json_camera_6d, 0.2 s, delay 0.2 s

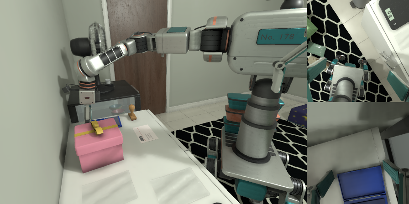R -304 105 735, -11 94 33, -32 -35 88, 122. L 360 -15 343, 1 93 38, -93 -13 35, 144. Camera 386, -2 -93 -38
{"right": {"position": [-0.304, 0.105, 0.735], "rotation": [-0.939, 0.009, -0.343, -0.325, -0.350, 0.879], "gripper": 0.122}, "left": {"position": [0.360, -0.015, 0.343], "rotation": [-0.370, 0.356, -0.858, -0.929, -0.127, 0.348], "gripper": 0.144}}

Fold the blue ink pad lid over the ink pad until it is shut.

{"right": {"position": [-0.304, 0.106, 0.735], "rotation": [-0.939, 0.008, -0.344, -0.325, -0.350, 0.879], "gripper": 0.115}, "left": {"position": [0.360, -0.015, 0.343], "rotation": [-0.370, 0.356, -0.858, -0.929, -0.127, 0.348], "gripper": 0.144}}
